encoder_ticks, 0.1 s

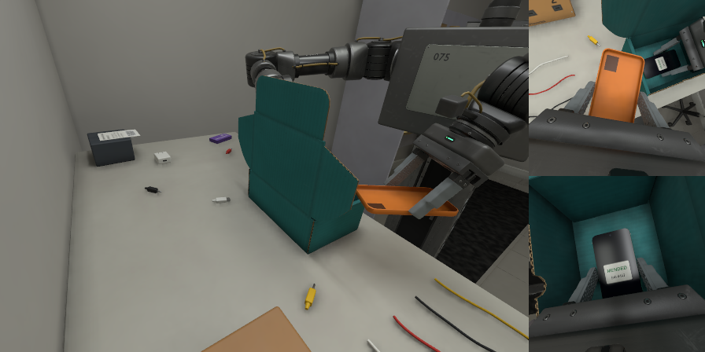R joints 81 41 -94 107 -53 1 -110, 510 -139 819, 6 51 -86, 99 -11 0, 69. L joints 112 22 -108 127 -57 -17 -26, 494 64 952, 39 -33 -86, -62 -78 1, 75. Torso joints 661. Base. Camera 914 166 1159, -59 -66 -47, -76 64 6
2973,2511,976,3261,1445,2061,795,69,3319,2302,824,3491,1399,1856,1756,75,661,0,0,2048

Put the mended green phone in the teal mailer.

2972,2512,976,3263,1445,2060,796,90,3320,2302,825,3491,1399,1856,1757,65,661,0,0,2048
